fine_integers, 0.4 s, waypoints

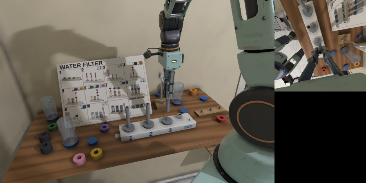R 383 -166 1024, 0 -1 -100, 85 -53 0, 15. Base. Camera 0 335 1367, 67 -58 -47, -68 -74 -5
38260,-16564,102440,27414,15242,-41,1509,0,0,0

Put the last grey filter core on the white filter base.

38406,-16346,102344,27432,15261,26,926,-11,-16,1
